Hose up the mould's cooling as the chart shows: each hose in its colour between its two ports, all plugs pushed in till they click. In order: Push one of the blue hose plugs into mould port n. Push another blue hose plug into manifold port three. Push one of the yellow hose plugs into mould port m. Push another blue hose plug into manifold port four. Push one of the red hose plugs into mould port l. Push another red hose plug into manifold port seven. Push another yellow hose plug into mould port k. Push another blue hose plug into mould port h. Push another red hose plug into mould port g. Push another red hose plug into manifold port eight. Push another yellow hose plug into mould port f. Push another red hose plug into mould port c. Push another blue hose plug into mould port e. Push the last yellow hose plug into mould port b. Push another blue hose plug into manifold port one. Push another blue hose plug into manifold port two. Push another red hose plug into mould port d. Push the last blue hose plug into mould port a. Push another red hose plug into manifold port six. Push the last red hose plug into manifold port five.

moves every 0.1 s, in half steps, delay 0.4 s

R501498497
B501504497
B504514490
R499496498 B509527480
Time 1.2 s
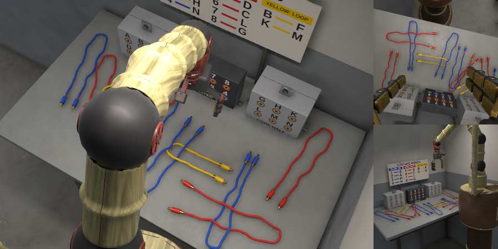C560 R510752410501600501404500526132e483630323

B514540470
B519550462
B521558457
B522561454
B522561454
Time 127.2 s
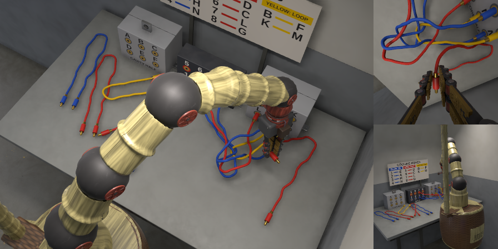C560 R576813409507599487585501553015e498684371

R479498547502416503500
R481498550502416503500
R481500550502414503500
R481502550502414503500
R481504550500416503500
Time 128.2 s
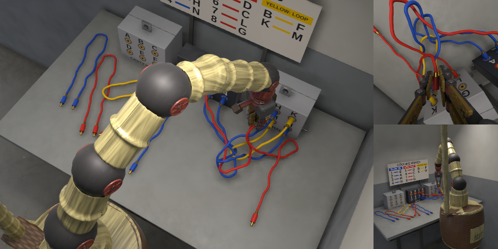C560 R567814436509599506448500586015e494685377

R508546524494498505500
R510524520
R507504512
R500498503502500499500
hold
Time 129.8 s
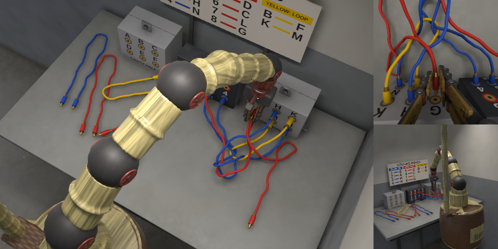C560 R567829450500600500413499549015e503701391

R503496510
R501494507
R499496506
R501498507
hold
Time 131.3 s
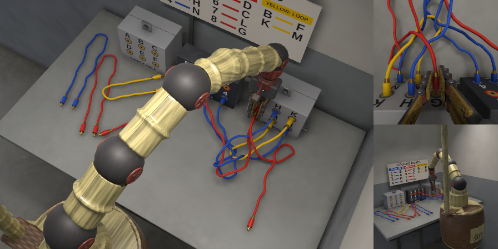C560 R571828454496600492412500547015e506710396

R496494501
R491496492
R492496493
R495496496
R498494501
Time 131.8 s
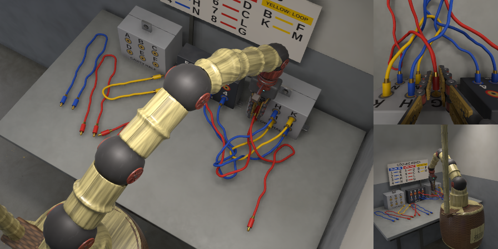C560 R571829454496600491412500547015e506711397

R500496503
R501498504
R501498504
R502496506
R501496507
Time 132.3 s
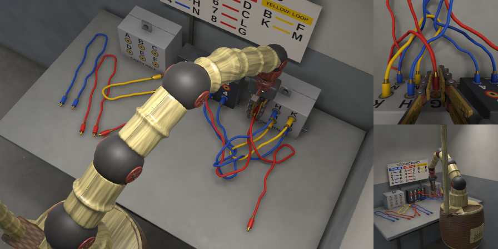C560 R570829454496600492412500547015e505708396

hold
hold
R496498498
R493500491
hold
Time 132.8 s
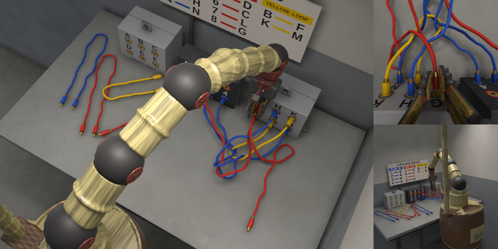C560 R571829454496600492412500547015e506710396

R495498497
R500494503
R501496504
R501498504
R501498504
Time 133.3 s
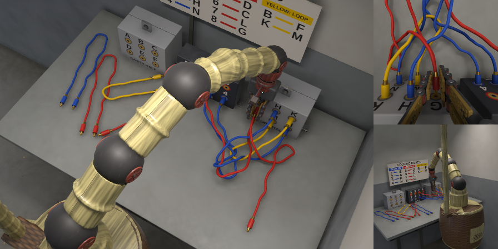C560 R570830453496600493412500547015e505708395

R499498506
R499496506
hold
hold
hold
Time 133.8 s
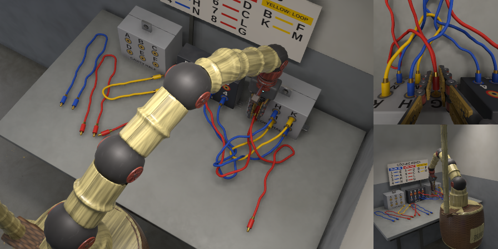C560 R571830454496600492412500547015e506710396

hold
R499494506
R499492506
R502490509
R504492512
R505492516
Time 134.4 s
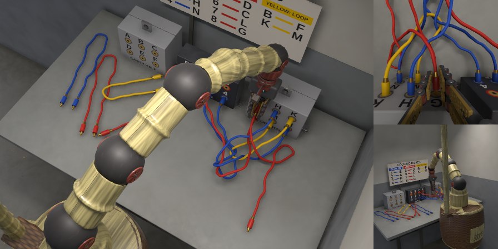C560 R571829455496600492412500547015e506710396

R508492519
R510492523
R512492529
R513492530
R510494525
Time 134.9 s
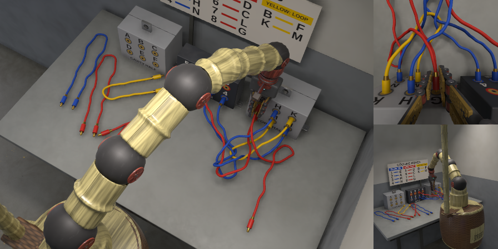C560 R571829455495599491412500547015e507712397

R502496509
R496496498
R495498497
R495496496
hold
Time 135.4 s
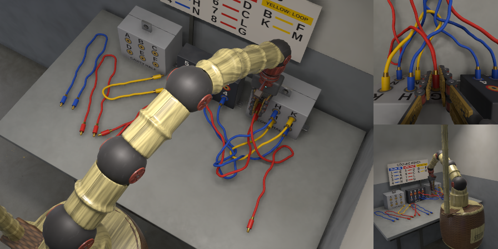C560 R572829457495599490412500547015e508715399

hold
R496498498
R497498500503500500510
R497498500503500500506
hold
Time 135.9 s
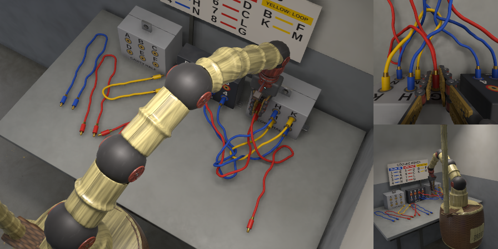C560 R572829457496600492412500547015e507712397

R497498500500500500500
R497496500502500499500
R495494496514502492500
R493494491526506485479
R493492488523506487500
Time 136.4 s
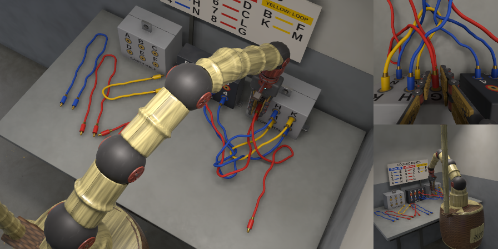C560 R572829457496600494412500547025e507711397

hold
hold
hold
hold
hold
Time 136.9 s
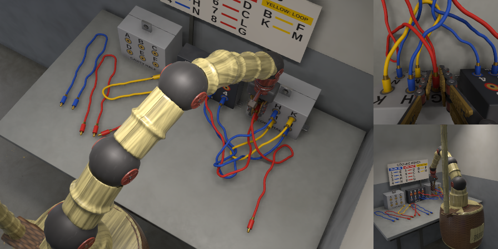C560 R572829456504600506413500549016e503703392

hold
R500498500502498499500
hold
R501496504
R506494511
R512492521
R516490530
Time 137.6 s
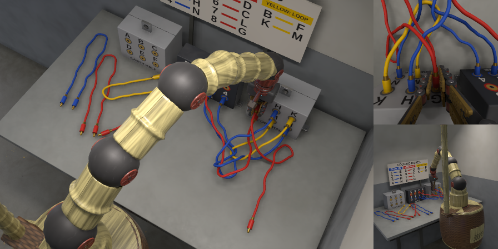C560 R572829456503600506413500549015e503703392

R514490527503500498500
hold
R514490525
R514492525
R514494525
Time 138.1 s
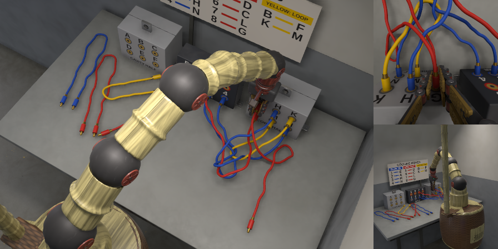C560 R572829457502600505412499548015e505706393

R512496521
R506494511
R498492497
R494490492
R494490492
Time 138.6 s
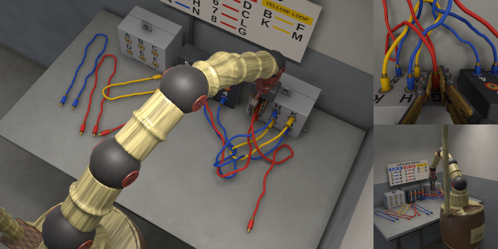C560 R572829457502600505412499548015e505707394

hold
hold
R494490492500500500511
hold
hold
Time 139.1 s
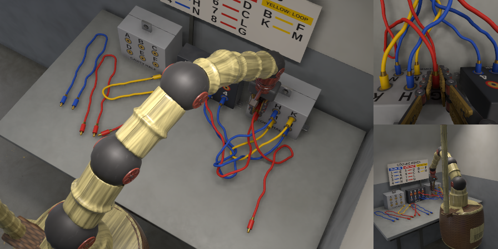C560 R573830458504600507412500548015e504705393

hold
hold
hold
hold
hold
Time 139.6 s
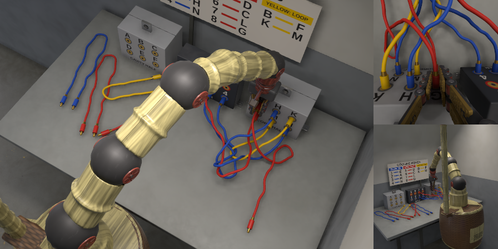C560 R573830458504600507412500548016e504704392

hold
hold
hold
hold
R498476501
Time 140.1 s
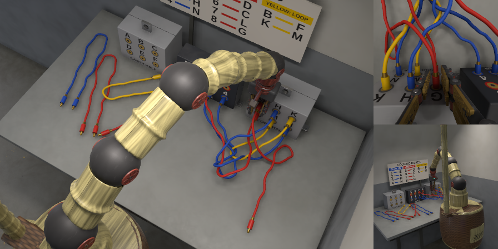C560 R573829458503600507412500548026e504704392

R498452501
R493418488500502497500
R483406465499512498500
R482416435500542500500
R485448410498572501500
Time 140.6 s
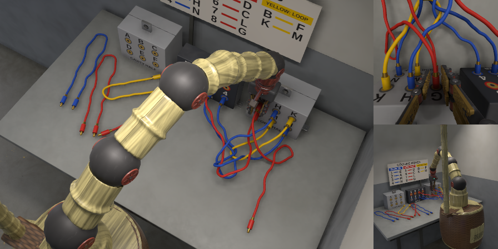C560 R572828457503600507412500548026e504704392

R490478399497590502500
R494492401498596504500
R495502405498598504500
R496502404498598504500
R495502405497598502500
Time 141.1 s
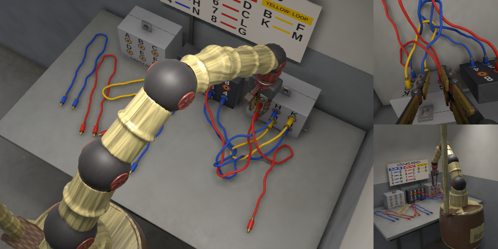C560 R570810446506600506428500569026e496689382

R495500405498598501500
R493502407500598503500
R493502407500596503500
R493502407500596503500
R493502407500596503500
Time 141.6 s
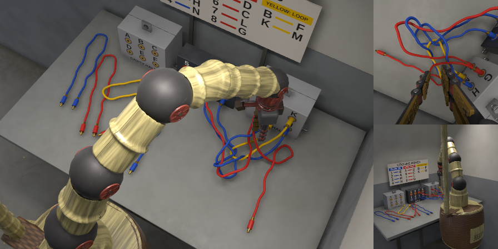C560 R569810422505600501504499600026e494683371

R493502407501598502500
R495502405501598502500
R496504407500596500500
R493512407500596500500
R493530409500594500500
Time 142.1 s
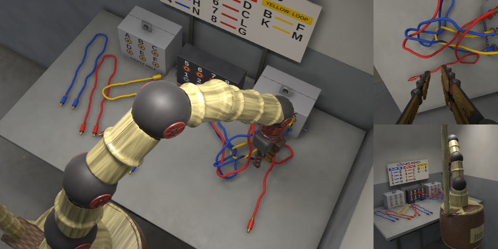C560 R568812398502600498577499563026e493679361

R495546415502588499500
R496562440500564500500
R497564467500536500500
R496556488499514498500
R496540495499504498500
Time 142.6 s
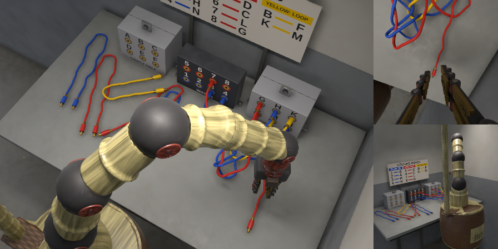C560 R568815375500600500599499484026e493677350

R497518500
hold
hold
hold
hold
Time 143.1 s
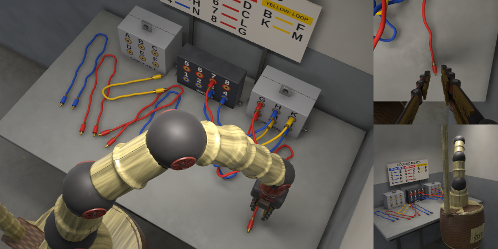C560 R567830366500600500589500454026e500682348

R495516497503496498500
R491534495508492497500
R487552493512490496500
R491558495513490495500
R488564494513490495500
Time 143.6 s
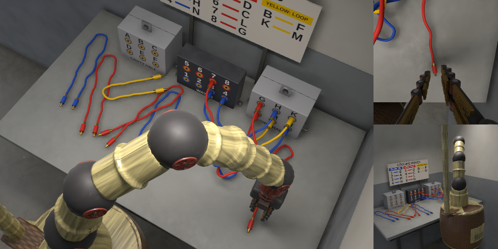C560 R567831366500600500589500454026e501683348

R490564497511492494500
R493552501508494497500
R496542501
R498528501
R498518501
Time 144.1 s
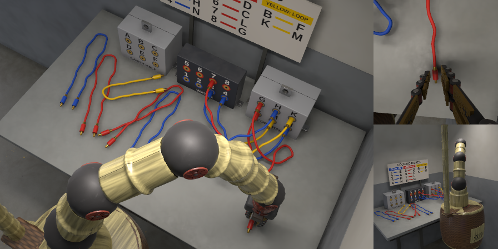C560 R566844365503600509592501461026e506689346

hold
hold
R496500498502500499474
hold
R497500500500500500500
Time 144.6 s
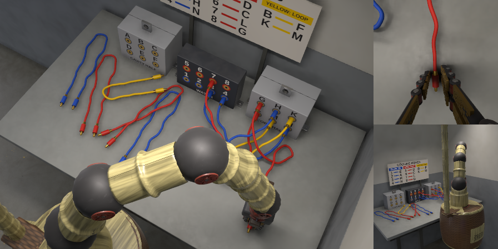C560 R566855366504599512593501464026e512695346

hold
hold
hold
R494498499
hold
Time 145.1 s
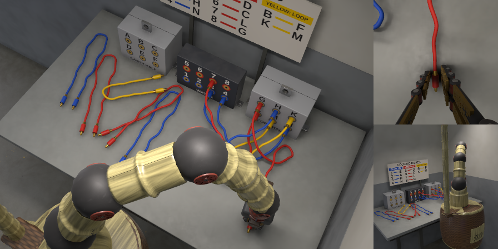C560 R566855366505599513593500464026e512695346

R494498499
hold
hold
hold
R497476500497500502500
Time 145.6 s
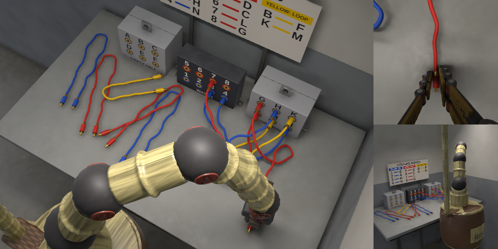C560 R566855366505599512593500464015e512695347

R497448500492500503500
R500412497488500504500
R499392498482500506500
R500380497481498508500
R500378500479498509500
R499378506479494509500
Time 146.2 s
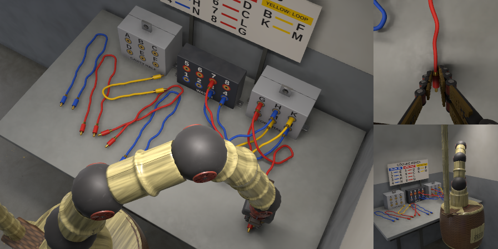C560 R565851366503599510593501464015e510693347

R497382515479484506500
R488394537482464504500
R480410562485444504500
R474438581490428503500
R472462591496420501500
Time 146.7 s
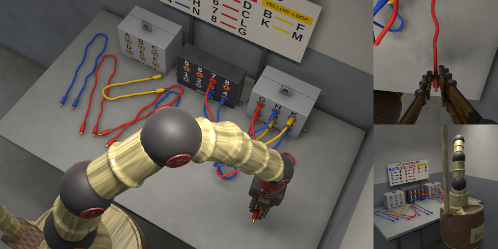C560 R565824366498600495594500465015e497679349

R470484592500416500500
R470490592502416499500
R469496590503418500500
R469496593503418500500
R469496593503416500500
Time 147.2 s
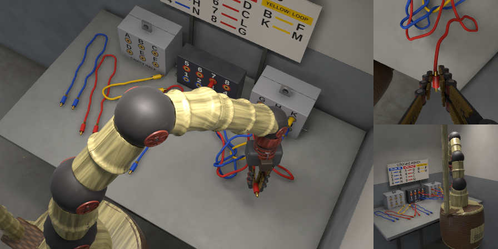C560 R560805381502598483599500514015e485673356

R469496593503416500500
R469496593503416500500
R469496593503418500500
R469494593501418502500
R469494593502416503500
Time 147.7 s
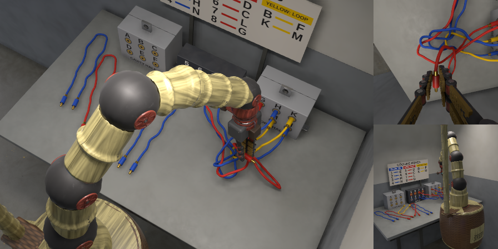C560 R554805403513598487570500571015e478672363

R470496595502416503500
R470498592504416502500
R470498592504418502500
R469500593502418503500
R470514595499418506500
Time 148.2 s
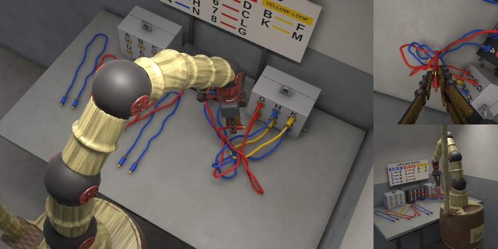C560 R547804426518598498505501600015e474673369

R473530592497422505500
R482560575490440510500
R492582552487462513500
R502588532484482512500
R506574521487494510500
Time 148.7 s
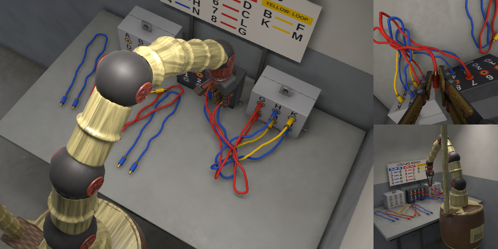C560 R539805453512599511432500573015e476677379

R508546517492500506500
R509524515497500502500
R509504511
hold
hold
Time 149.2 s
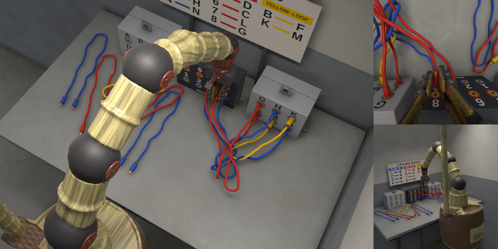C560 R537824467500600501412500548015e485694396

hold
R499498498
hold
hold
R500498497
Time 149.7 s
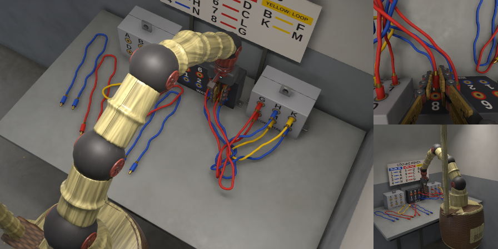C560 R539828469499600499412500548015e488698400

hold
hold
hold
R504496505494500502500
R509496511489498506500
R511496514491498505500
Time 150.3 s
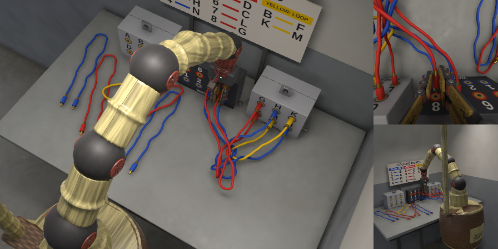C560 R539828469499600499412500548015e488699400

R509498511
R503494508
R501494504
R502494506
R502498506
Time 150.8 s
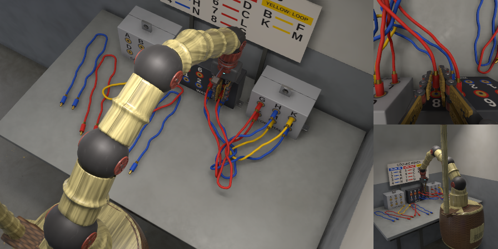C560 R541828471497600494412500547015e490703403

hold
R501496502
hold
hold
hold
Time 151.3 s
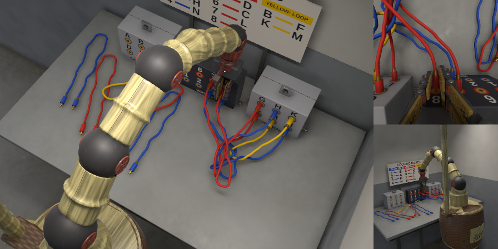C560 R541828473497600494412500547015e490704404

R503496508
R508494514
R513494523
R515492526
R514492525
R510492520
R502494506
